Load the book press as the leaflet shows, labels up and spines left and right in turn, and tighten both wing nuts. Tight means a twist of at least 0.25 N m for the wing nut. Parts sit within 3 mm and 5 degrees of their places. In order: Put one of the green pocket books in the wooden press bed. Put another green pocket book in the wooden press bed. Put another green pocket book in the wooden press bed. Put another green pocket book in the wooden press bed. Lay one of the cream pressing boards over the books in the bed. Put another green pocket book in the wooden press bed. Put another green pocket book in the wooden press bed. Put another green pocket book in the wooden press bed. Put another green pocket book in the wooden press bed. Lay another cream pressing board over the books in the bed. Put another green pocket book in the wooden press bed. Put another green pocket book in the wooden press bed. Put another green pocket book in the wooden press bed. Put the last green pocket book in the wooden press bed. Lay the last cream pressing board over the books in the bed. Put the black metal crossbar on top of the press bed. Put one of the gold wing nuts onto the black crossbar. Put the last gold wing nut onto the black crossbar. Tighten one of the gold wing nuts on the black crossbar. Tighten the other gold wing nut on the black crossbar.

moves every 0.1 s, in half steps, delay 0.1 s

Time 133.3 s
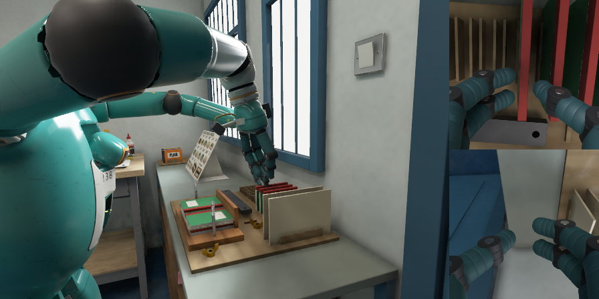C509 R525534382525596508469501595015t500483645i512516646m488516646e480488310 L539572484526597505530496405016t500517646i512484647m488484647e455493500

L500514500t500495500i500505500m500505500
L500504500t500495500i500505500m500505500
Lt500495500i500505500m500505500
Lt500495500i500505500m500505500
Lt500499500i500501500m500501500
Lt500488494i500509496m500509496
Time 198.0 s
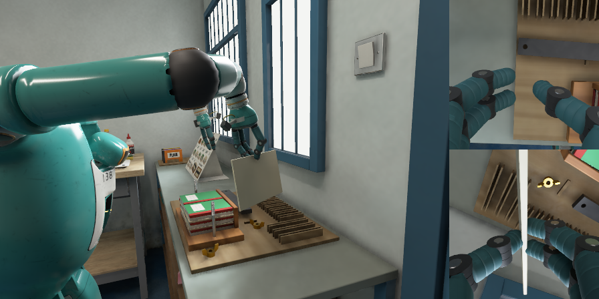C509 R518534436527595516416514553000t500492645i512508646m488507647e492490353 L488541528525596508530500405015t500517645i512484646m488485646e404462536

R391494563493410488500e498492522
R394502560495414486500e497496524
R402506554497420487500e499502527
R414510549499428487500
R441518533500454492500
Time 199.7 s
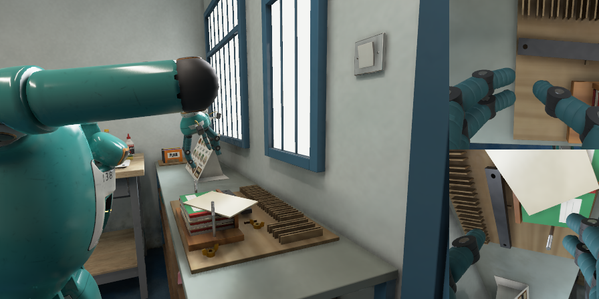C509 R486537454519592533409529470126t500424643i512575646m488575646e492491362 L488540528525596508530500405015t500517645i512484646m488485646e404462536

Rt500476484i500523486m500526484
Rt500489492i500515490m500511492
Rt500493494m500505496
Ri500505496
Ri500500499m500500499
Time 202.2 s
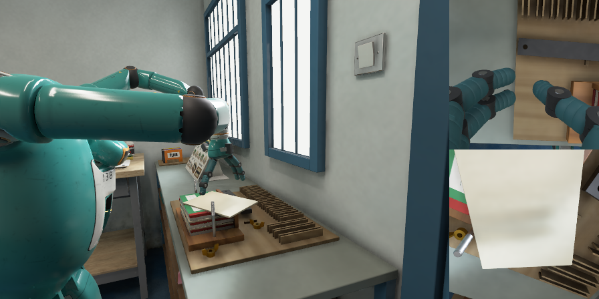C509 R500561443502600501567498575126t500413638i512585639m488586639e490507369 L488540528525596508530500405015t500517645i512484646m488485646e404462536

R500502500
hold
hold
R500502500
R502514501
R504528499
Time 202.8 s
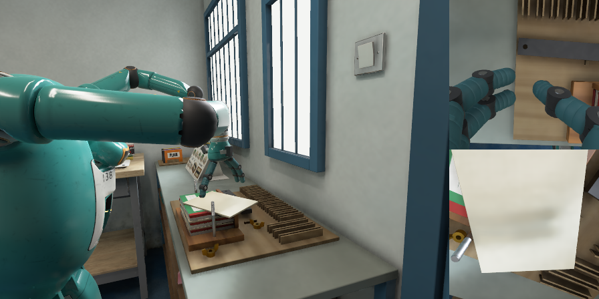C509 R500562443502600501566498575126t500413638i512585639m488586639e490508369 L488540528525596508530500405015t500517645i512484646m488485646e404462536

R505536497
R507538498501498498500
R504534499
R502528499t500501501
R500520500i500499501m500499501
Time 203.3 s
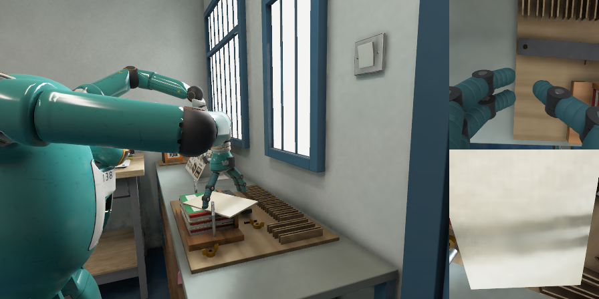C509 R502571443503600501566497575126t500413638i512585639m488586639e490513368 L488540528525596508530500405015t500517645i512484646m488485646e404462536

R500516500
R500510500
hold
hold
Rt500506504i500494504m500495504
hold
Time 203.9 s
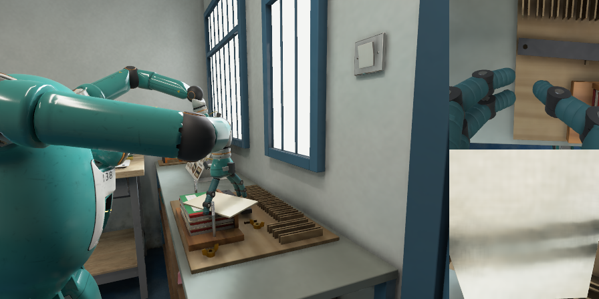C509 R502574443503600501566497575126t500414639i512584640m488585640e489514368 L488540528525596508530500405015t500517645i512484646m488485646e404462536

Rt500506504i500494504m500494504
Rt500506503i500493503m500492504
Ri500493503m500491503
Rt500499499i500494502m500492502
Rt500499499i500501500m500499500
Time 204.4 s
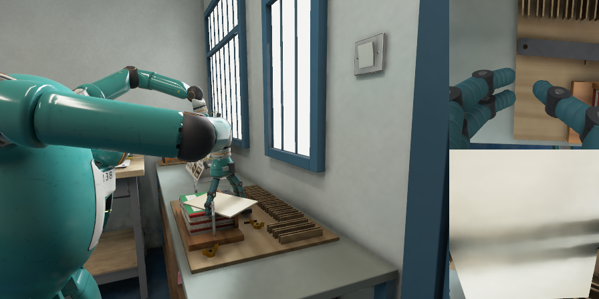C509 R502574443503600501566497575126t500421643i512575646m488575646e489514368 L488540528525596508530500405015t500517645i512484646m488485646e404462536

Rt500506502i500498501m500498501
Rt500514506i500493503m500494503
Rt500518506i500488504m500488504
Rt500516505
Rt500519506i500484504m500484504
R502498501
R500490500
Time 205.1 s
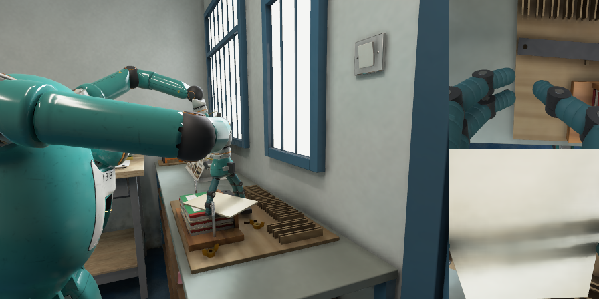C509 R502574443503600501566497575126t500423644i512573646m488573646e489514368 L488541528525596508530500405015t500517645i512484646m488485646e404462536

R500484500i500486504m500486504
R500484500
R500494500t500516504i500489502m500488502
hold
Rt500510502i500490502m500489502
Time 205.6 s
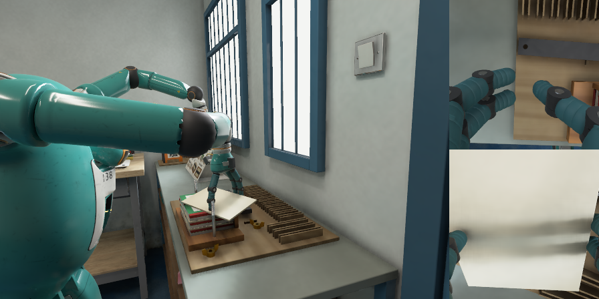C509 R502570444503600501566498576110t500438649i512565648m488565648e490512369 L488541528525596508530500405015t500517645i512484646m488485646e404462536

Rt500509501i500490502m500489502
Rt500509500i500490501m500488501
Ri500489501
Rt500508500i500488501m500487501
R497506495500502500500
R497506495497502503500
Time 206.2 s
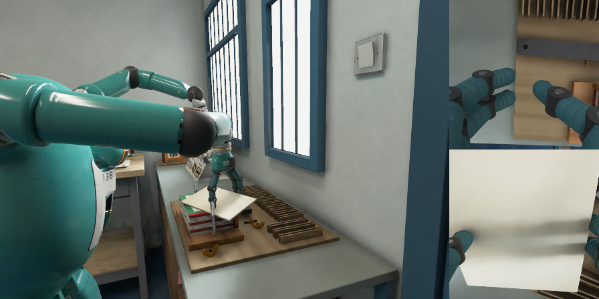C509 R502570444502600501566498575103t500443649i512563648m488563647e490512369 L488541528525596508530500405015t500517645i512484646m488485646e404462536

R497508495492500506500
R497508495492500506500
R498508493492502506500
R498506493492502506500
R498506493493500504500
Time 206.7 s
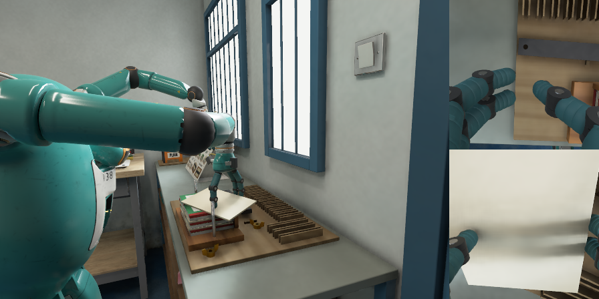C509 R502571444496600494565507575097t500448649i512562648m488563647e488512374 L488541528525596508530500405015t500517645i512484646m488485646e404462536

hold
Rt500506499i500486501m500484501
hold
hold
Rt500502499i500489501m500487501
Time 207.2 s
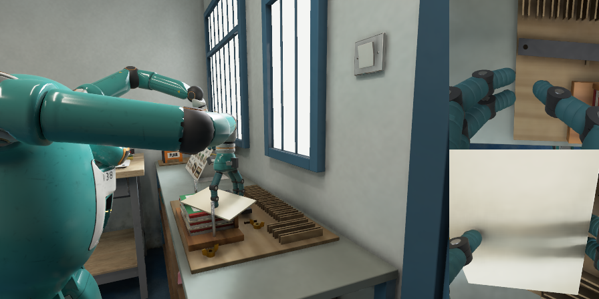C509 R502571444496600493565507575091t500451648i512559648m488560647e488512375 L488541528525596508530500405015t500517645i512484646m488485646e404462536

Rt500494500i500496501m500494502
Rt500485500i500507501m500504502
Rt500476499i500512500m500510501
Rt500482498i500515499m500513499
Rt500488498
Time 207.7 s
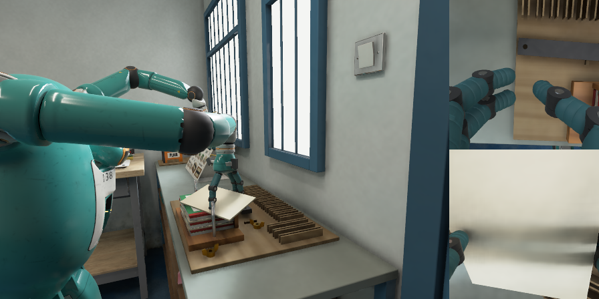C509 R502572443496600493565508575120t500431647i512567648m488568648e488512374 L488541528525596508530500405015t500517645i512484646m488485646e404462536

Ri500507499m500507499
Rt500496498
Rt500498499m500501500
R500494500
R500482500502502501500
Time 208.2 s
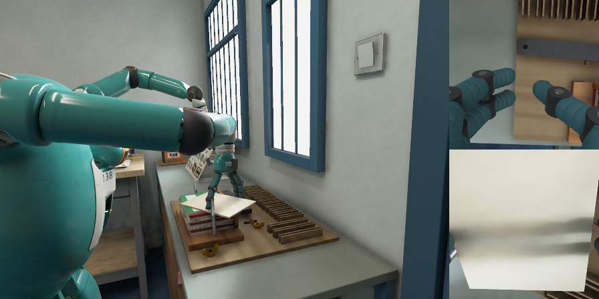C509 R502571443496600493565508575126t500425645i512574647m488574647e488512374 L488540528525596508530500405015t500517645i512484646m488485646e404462536

R500478500t500504502i500497501m500497501
R500482500502502499500t500515504i500489503m500489503
R503486497503504497500t500507500i500492500m500493500
R511486491505504497500t500507500i500496500m500497500
R525490478505504497500t500504501i500497501m500497501
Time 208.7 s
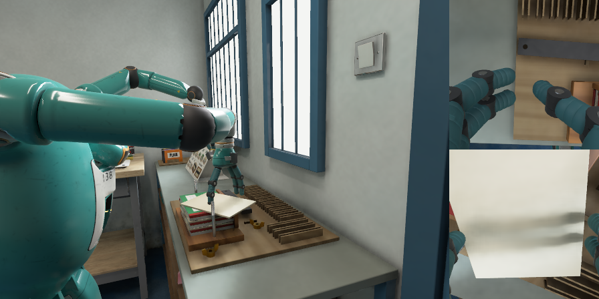C509 R503566442497600496568505573114t500434647i512565648m488566648e489510371 L488540528525596508530500405015t500517645i512484646m488485646e404462536

R544498460505504497500t500498499i500501499m500501499
R555504451504504499500t500505498i500492498m500492498e510494455
R560508448502504499500t500506498i500494498m500493498
R554508455502502499500t500509499i500492499m500491499
R539506465t500507499i500497499m500496499
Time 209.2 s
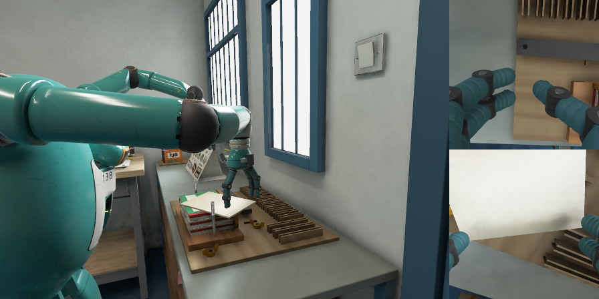C509 R517567430499600500570501571099t500442646i512559647m488558647e491509360 L488540528525596508530500405015t500517645i512484646m488485646e404462536

R525502478501502498500i500496500m500495500
Rt500498500i500496500
R502500499500500500500t500499500
Ri500497500m500497500
Rt500511500i500491500m500490500
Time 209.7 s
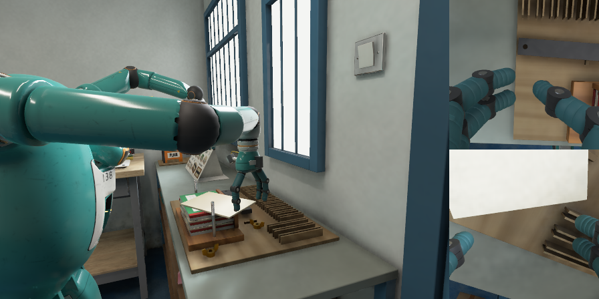C509 R520567427500600500571500571092t500444646i512553647m488553647e492509358 L488540528525596508530500405015t500517645i512484646m488485646e404462536

Rt500502500i500499500m500499500
Ri500501500m500502500
hold
hold
R499516502
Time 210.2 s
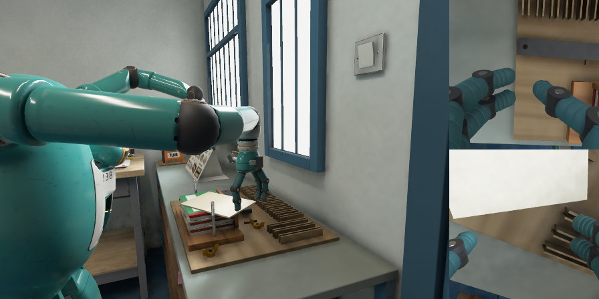C509 R520567428500600500571500571089t500446646i512552647m488553647e492509358 L488540528525596508530500405015t500517645i512484646m488485646e404462536

R498532506
R496534507
R492526508
R485514510501504498500
R478504511501506498500
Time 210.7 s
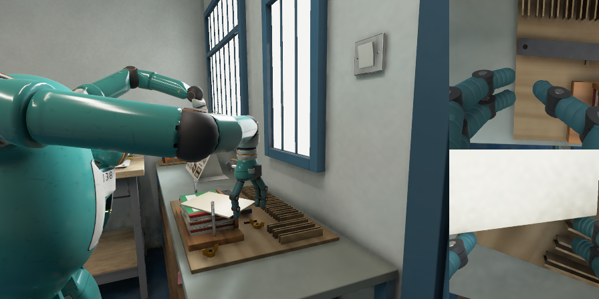C509 R518574430500600500571500570089t500446646i512552647m488553647e491513360 L488540528525596508530500405015t500517645i512484646m488485646e404462536

R478500513500508500500
R477500514500508500500
R479500517500508500500
R479500517500510500500
R479500517500510500500
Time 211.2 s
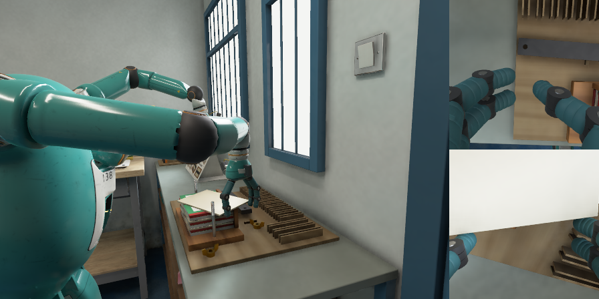C509 R512574434500600500577500564089t500446646i512552647m488553647e490514362 L488540528525596508530500405015t500517645i512484646m488485646e404462536

R481500517500508500500
R483500518500508500500
R485500517500506500500
R492500508500504500500
R498498501
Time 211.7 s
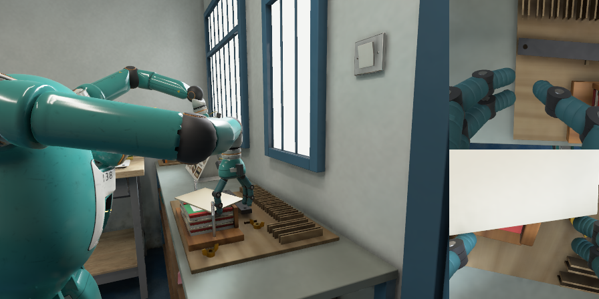C509 R508574438500600500581500559089t500446646i512552647m488553647e490515365 L488540528525596508530500405015t500517645i512484646m488485646e404462536

R502486499
R506474500500496500500t500501500m500499500
R506466510500482500500i500499500
R502466521500464500500t500503500i500497500m500496500
R502476538499440502500t500508500i500494500m500494500e495474540
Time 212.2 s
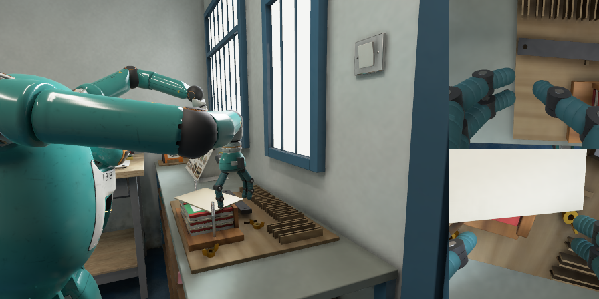C509 R509567440500600500572500570087t500447646i512552647m488552647e490511367 L488540528525596508530500405015t500517645i512484646m488485646e404462536

R502488552499422502500t500502500i500497500m500497500e491476556
R500496558500414500500t500502500i500497500m500497500
R500498558500410500500t500502500i500496500m500495500
R503498557498408499500t500515499i500487499m500486499
R503504557498410499500t500501500i500497500m500497500
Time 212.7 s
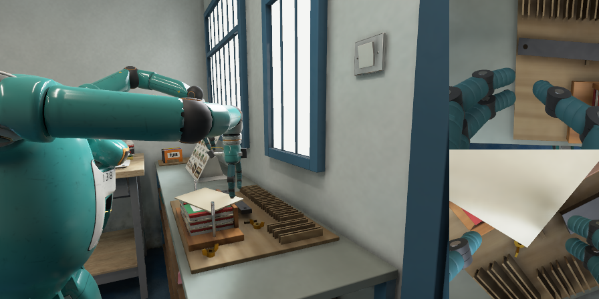C509 R510565455500600500499500600072t500455646i512544647m488543646e486506384 L488540528525596508530500405015t500517645i512484646m488485646e404462536

R503506551499418502500i500503500m500503500
R500506544499428502500
R501502534500446500500i500504500m500505500
R500502523501466498500
R501500511501482498500
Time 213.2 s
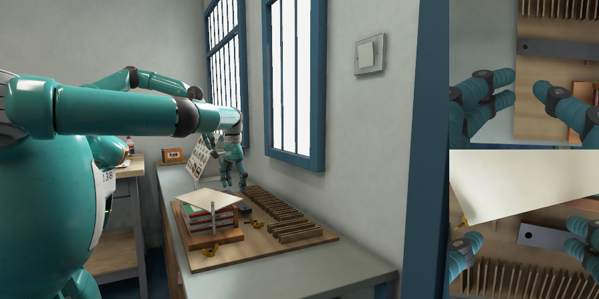C509 R510566466500600500444500583076t500453646i512546647m488546646e478505398 L488540528525596508530500405015t500517645i512484646m488485646e404462536

hold
hold
R500502500
hold
hold
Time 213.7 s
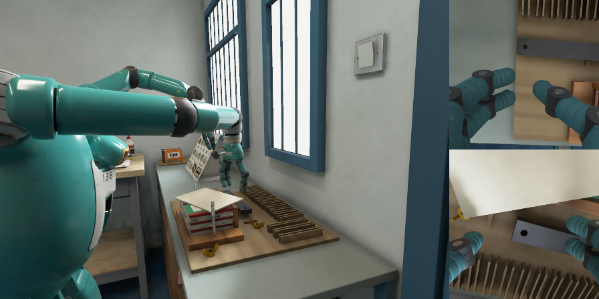C509 R510567466500600500442501581077t500453646i512546647m488547646e478505399 L488540528525596508530500405015t500517645i512484646m488485646e404462536

hold
R487504511511500491500t500499500i500501500m500501500
R474512520522498481500
R472518517522498481500t500499500e529514448
R478520513516500486500i500501500
R485516502508502492500
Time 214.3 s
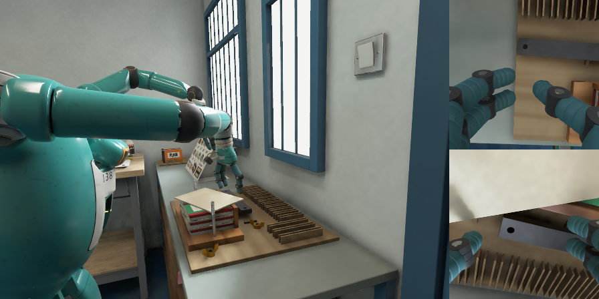C509 R505569470512598512441497581078t500452646i512547647m488547646e483508389 L488540528525596508530500405015t500517645i512484646m488485646e404462536

R490510491503504497500
R492504485502508501500
R493502479500514500500
R493502479498516499500t500499500
R493502481498516499500
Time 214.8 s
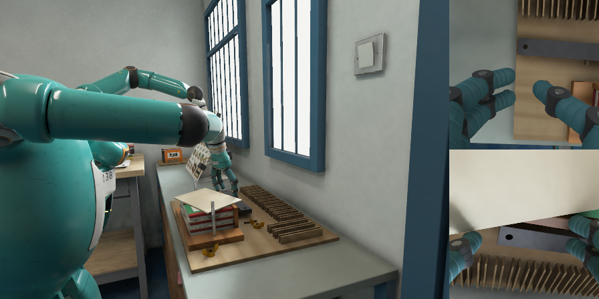C509 R503571466516598514448497585079t500452646i512548647m488547646e485510384 L488540528525596508530500405015t500517645i512484646m488485646e404462536

R493502481500516500500
R491502481500516500500
R490500483500516500500
R488500482499516502500
R483502481499516502500
